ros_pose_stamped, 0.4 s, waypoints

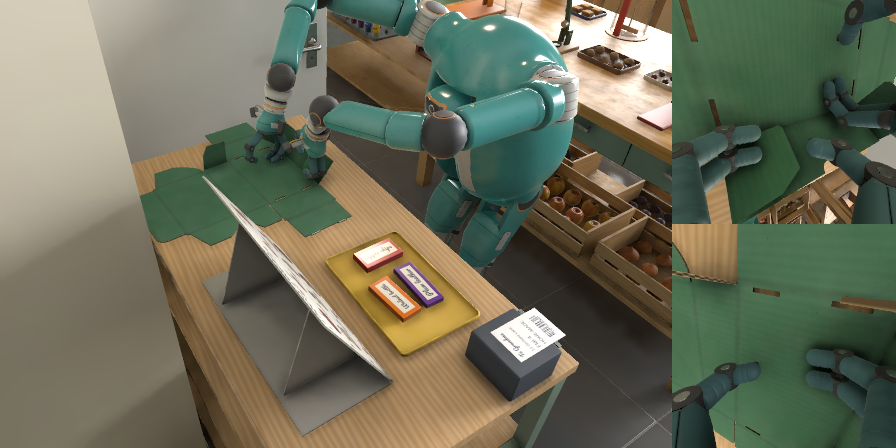R 587 -204 13, 34 11 -94, -88 -31 -35, 44, tips 0 -31 130, 12 30 130, -12 29 130. L 502 -118 38, 0 -46 -89, -1 -89 46, 43, tips 0 31 130, 12 -30 131, -12 -29 130. Base. Camera 1040 992 888, -38 -66 -65, -87 48 2
right_pose: {position: {x: 0.5874, y: -0.2038, z: 0.0129}, orientation: {x: -0.803, y: 0.568, z: -0.108, w: 0.143}}
right_gripper: {position: 0.0436}
right_thumb: {thumb_x: 0.0000, thumb_y: -0.0312, thumb_z: 0.1295}
right_index: {index_x: 0.0115, index_y: 0.0296, index_z: 0.1305}
right_middle: {middle_x: -0.0115, middle_y: 0.0293, middle_z: 0.1304}
left_pose: {position: {x: 0.5019, y: -0.1176, z: 0.0379}, orientation: {x: 0.971, y: -0.006, z: 0.003, w: 0.239}}
left_gripper: {position: 0.0432}
left_thumb: {thumb_x: 0.0000, thumb_y: 0.0309, thumb_z: 0.1297}
left_index: {index_x: 0.0115, index_y: -0.0300, index_z: 0.1306}
left_middle: {middle_x: -0.0115, middle_y: -0.0288, middle_z: 0.1296}
base: {forward: 0.0000, left: 0.0000, turn_left: 0.000}

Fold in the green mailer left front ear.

right_pose: {position: {x: 0.5870, y: -0.2043, z: 0.0004}, orientation: {x: -0.800, y: 0.571, z: -0.110, w: 0.145}}
right_gripper: {position: 0.0507}
right_thumb: {thumb_x: 0.0000, thumb_y: -0.0304, thumb_z: 0.1291}
right_index: {index_x: 0.0115, index_y: 0.0341, index_z: 0.1326}
right_middle: {middle_x: -0.0115, middle_y: 0.0402, middle_z: 0.1353}
left_pose: {position: {x: 0.4982, y: -0.1243, z: 0.0289}, orientation: {x: 0.970, y: -0.031, z: -0.003, w: 0.239}}
left_gripper: {position: 0.0428}
left_thumb: {thumb_x: 0.0000, thumb_y: 0.0307, thumb_z: 0.1299}
left_index: {index_x: 0.0115, index_y: -0.0304, index_z: 0.1306}
left_middle: {middle_x: -0.0115, middle_y: -0.0281, middle_z: 0.1297}
base: {forward: 0.0001, left: -0.0004, turn_left: 0.000}
